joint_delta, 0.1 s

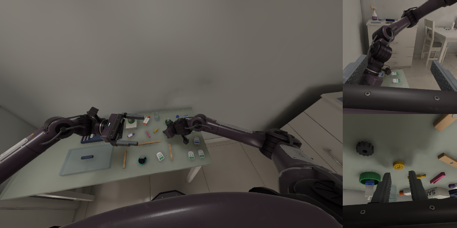R joints 43 41 -71 100 -35 -33 73, 526 -40 35, 47 39 -79, -64 77 0, 30. L joints 35 65 -47 110 -42 54 -139, 398 84 272, -19 -98 -7, -98 19 -2, 110. Torso joints 709. Base. Head -9 50. Camera 131 -11 666, 64 -10 -77, -15 -99 0

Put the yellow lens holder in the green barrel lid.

R482500486485563514457500 L500500500499500500500500 B500500500
